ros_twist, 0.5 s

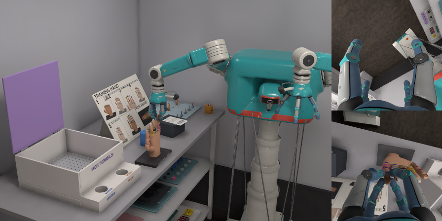R 342 -476 189, 4 2 -100, 78 -63 2, 16, tips 0 -14 123, 15 0 123, 0 15 124, -14 0 123. L 489 147 349, 0 0 -100, 0 -100 0, 126, tips 0 73 123, 73 0 123, 0 -73 123, -73 0 123. Base. Camera 2021 205 921, -87 -33 -36, -36 93 0

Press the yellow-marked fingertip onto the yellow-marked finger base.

right_twist: {linear: {x: 0.000, y: 0.000, z: 0.042}, angular: {x: 0.00, y: 0.00, z: 0.00}}
right_gripper: {position: 0.019}
right_thumb: {thumb_x: 0.000, thumb_y: -0.002, thumb_z: 0.001}
right_index: {index_x: 0.000, index_y: 0.000, index_z: 0.000}
right_middle: {middle_x: 0.000, middle_y: 0.000, middle_z: 0.000}
right_ring: {ring_x: -0.001, ring_y: 0.000, ring_z: 0.002}
left_twist: {linear: {x: 0.000, y: 0.000, z: 0.000}, angular: {x: 0.00, y: 0.00, z: 0.00}}
left_gripper: {position: 0.126}
left_thumb: {thumb_x: 0.000, thumb_y: 0.000, thumb_z: 0.000}
left_index: {index_x: 0.000, index_y: 0.000, index_z: 0.000}
left_middle: {middle_x: 0.000, middle_y: 0.000, middle_z: 0.000}
left_ring: {ring_x: 0.000, ring_y: 0.000, ring_z: 0.000}
cmd_vel: {linear: {x: 0.000, y: 0.000}, angular: {z: 0.000}}
